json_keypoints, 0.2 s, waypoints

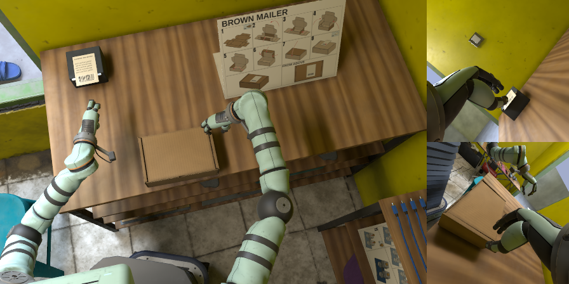R 593 -150 135, 0 0 -100, -16 99 0, 28, tips 13 19 105, 18 60 105, 3 60 105. L 595 227 153, 63 16 -76, -76 -6 -65, 15, tips 13 -26 103, 18 -52 104, 4 -55 104. Base. Camera 173 -184 1296, 31 3 -95, 14 -99 2
{"right": {"points": [593.5, -150.7, 254.9, 597.1, -174.0, 134.8, 589.4, -126.4, 135.1], "thumb": [12.6, 18.8, 104.7], "index": [18.1, 59.6, 105.3], "middle": [3.5, 59.5, 105.3]}, "left": {"points": [519.1, 207.2, 244.0, 581.9, 225.6, 141.9, 608.5, 227.5, 164.6], "thumb": [13.1, -25.8, 103.3], "index": [17.9, -52.3, 104.4], "middle": [3.6, -54.6, 104.3]}, "base": [0.0, 0.0, 0.000]}

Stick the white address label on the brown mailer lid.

{"right": {"points": [593.4, -150.4, 255.1, 597.0, -173.7, 135.0, 589.3, -126.4, 135.2], "thumb": [12.6, 18.1, 104.7], "middle": [3.4, 59.5, 105.3]}, "left": {"points": [540.5, 223.5, 220.7, 616.0, 250.1, 129.6, 638.4, 255.6, 156.6], "thumb": [13.2, -24.7, 103.7], "index": [17.4, -53.7, 104.8], "middle": [3.6, -54.2, 104.1]}, "base": [0.0, -0.1, 0.000]}
